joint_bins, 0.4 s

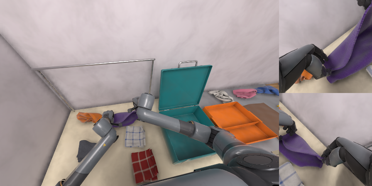R joints 25 38 -51 120 13 -79 55, 514 -64 136, 0 0 -100, 98 18 0, 0, tips 15 40 124, 24 52 125, 6 52 126, -13 48 121. L joints -1 25 -40 112 -18 -63 54, 507 126 55, 17 1 -99, -98 -4 -17, 28, tips 17 -25 124, 26 -69 125, 6 -69 125, -15 -69 121. Torso joints 724. Base. Head -10 45. Camera 130 -14 681, 70 -12 -71, -17 -98 0

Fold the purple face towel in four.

128 128 128 129 128 128 128 0 128 128 128 128 128 128 128 128 128 128 128 128 133 127 130 125 140 121 123 56 128 124 127 128 131 127 128 130 128 128 133 128 128 128 128 128 128 128
